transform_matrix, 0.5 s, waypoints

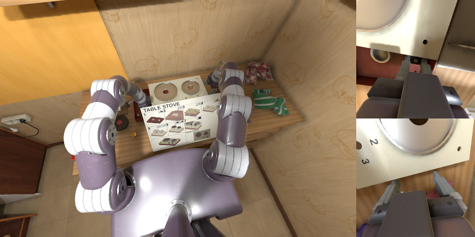R 599 -384 58, 18 17 -97, 98 -3 17, 90. L 526 56 57, 1 -21 -98, -100 0 -1, 29. Base. Camera 8 -18 831, 46 -11 -88, -23 -97 0
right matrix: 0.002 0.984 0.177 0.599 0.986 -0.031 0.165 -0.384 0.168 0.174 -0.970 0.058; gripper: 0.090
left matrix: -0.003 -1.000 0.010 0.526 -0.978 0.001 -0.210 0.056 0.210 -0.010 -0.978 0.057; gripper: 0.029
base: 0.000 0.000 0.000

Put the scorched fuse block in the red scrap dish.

right matrix: 0.002 0.984 0.177 0.599 0.986 -0.031 0.164 -0.383 0.167 0.174 -0.970 0.059
left matrix: 0.110 -0.994 0.002 0.523 -0.973 -0.109 -0.205 0.107 0.204 0.020 -0.979 0.104; gripper: 0.019
